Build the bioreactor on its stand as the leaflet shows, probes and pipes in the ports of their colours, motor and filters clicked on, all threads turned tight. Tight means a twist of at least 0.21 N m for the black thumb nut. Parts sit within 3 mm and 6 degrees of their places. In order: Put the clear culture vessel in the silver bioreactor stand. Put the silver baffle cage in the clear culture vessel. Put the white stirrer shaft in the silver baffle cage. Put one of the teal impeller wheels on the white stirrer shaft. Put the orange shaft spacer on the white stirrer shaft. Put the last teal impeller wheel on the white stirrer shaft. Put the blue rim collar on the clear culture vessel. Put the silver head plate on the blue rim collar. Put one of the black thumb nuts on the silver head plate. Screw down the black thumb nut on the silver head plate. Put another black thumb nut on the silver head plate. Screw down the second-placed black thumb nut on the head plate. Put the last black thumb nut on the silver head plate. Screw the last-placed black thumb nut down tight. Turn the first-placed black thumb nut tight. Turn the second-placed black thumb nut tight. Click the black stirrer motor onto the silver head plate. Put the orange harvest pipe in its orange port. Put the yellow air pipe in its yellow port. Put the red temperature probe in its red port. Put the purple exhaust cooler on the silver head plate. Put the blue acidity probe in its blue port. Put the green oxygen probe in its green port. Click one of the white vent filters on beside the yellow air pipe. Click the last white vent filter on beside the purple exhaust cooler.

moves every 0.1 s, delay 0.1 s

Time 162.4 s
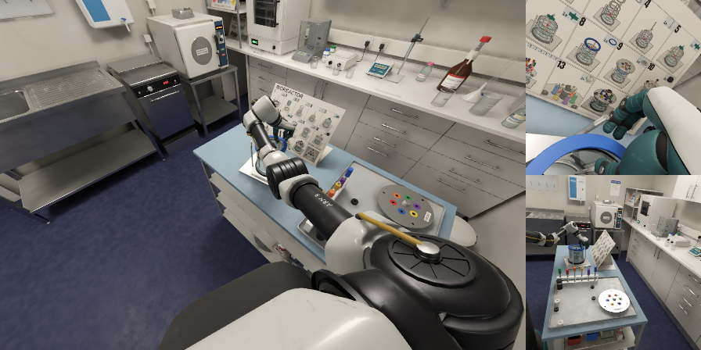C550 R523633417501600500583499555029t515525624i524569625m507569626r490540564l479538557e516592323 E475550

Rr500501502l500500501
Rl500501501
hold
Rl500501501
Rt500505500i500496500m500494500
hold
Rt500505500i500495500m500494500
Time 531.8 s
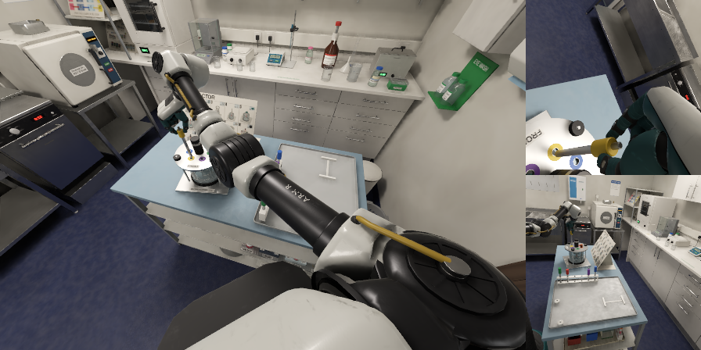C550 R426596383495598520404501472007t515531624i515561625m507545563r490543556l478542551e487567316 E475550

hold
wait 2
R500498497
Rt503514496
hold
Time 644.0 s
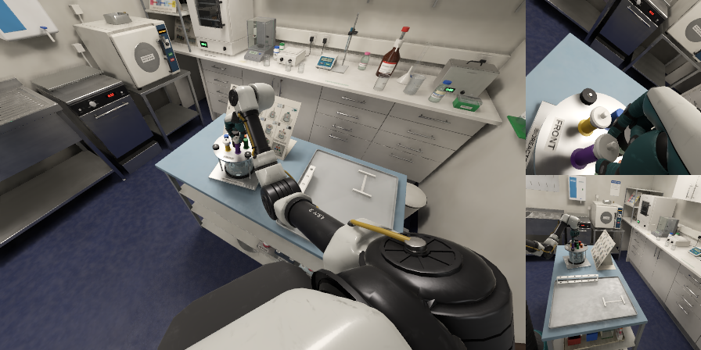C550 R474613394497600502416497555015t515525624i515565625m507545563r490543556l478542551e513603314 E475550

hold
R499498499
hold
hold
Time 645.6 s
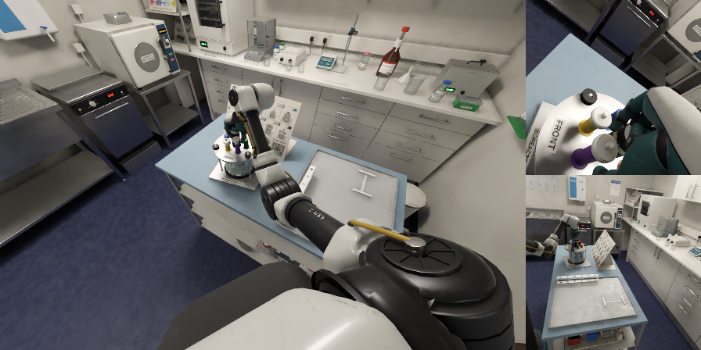C550 R474613394497600501416497555027t515517624i515576625m506543571r490541562l478540556e513603314 E475550

Rm500501502r500500502
Rr500500502l500500502
Rr500500502
hold
R499492498r500499501l501499501
R499484498t500495500i500505500
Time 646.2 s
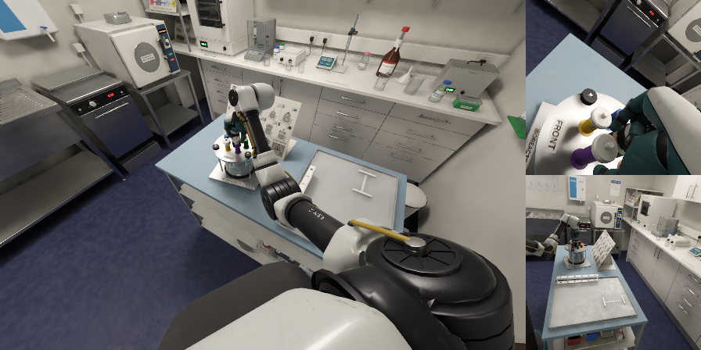C550 R474613394497600501416497555027t515518624i515576625m506544574r490541565l478540559e513603314 E475550

R498475498t500490500i500510500
R499471498
R499472498
R500475499
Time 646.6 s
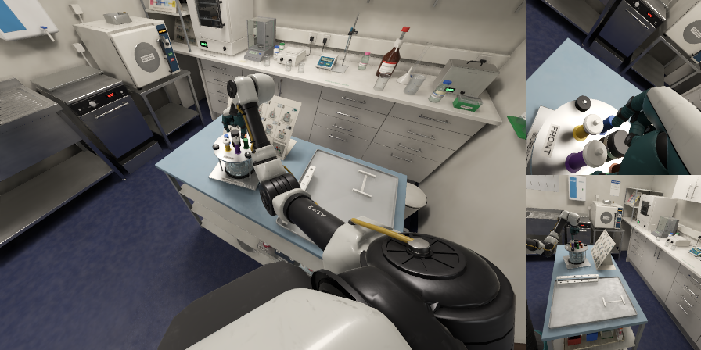C550 R473605393497600501416497555039t515510624i515584625m506544574r490540566l479539560e512599316 E475550

R500479499
R500483499
R499490498
R499495498
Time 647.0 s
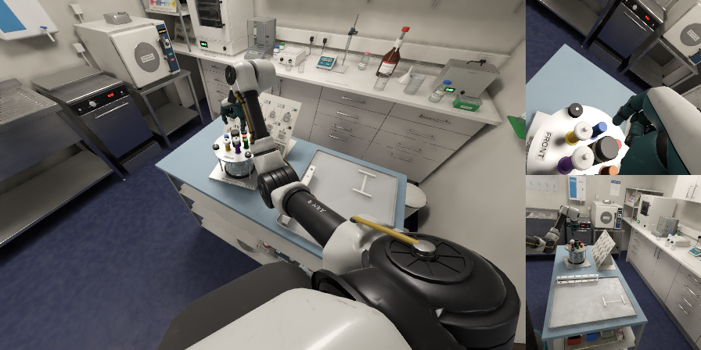C550 R474597393497600501416497555042t515508624i515586625m506544574r490540566l479539560e511595319 E475550

hold
hold
hold
hold
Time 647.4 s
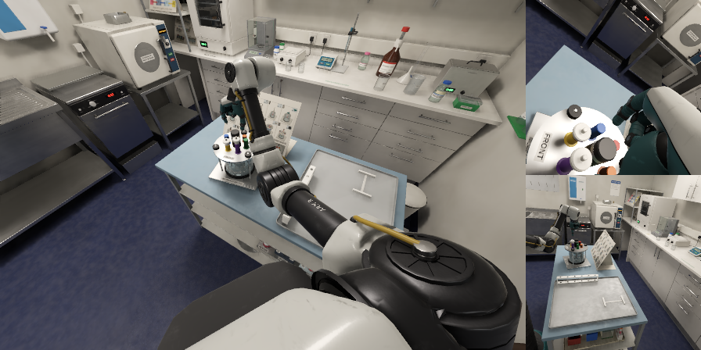C550 R473596393497600501416497555042t515508624i515586625m506544574r490540566l479539560e511594319 E475550

hold
hold
hold
hold
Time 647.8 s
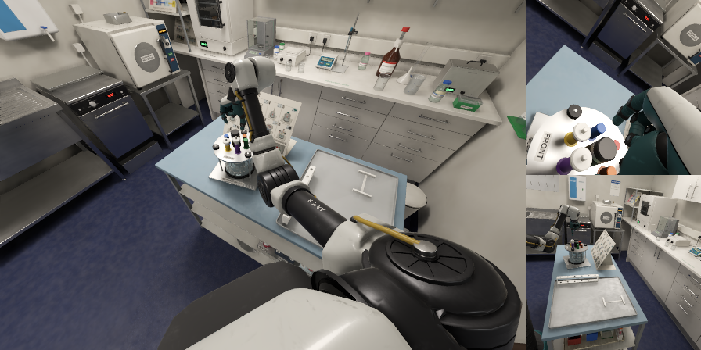C550 R473596393497600501416497555042t515508624i515586625m506544574r490540566l479539560e511594319 E475550

done
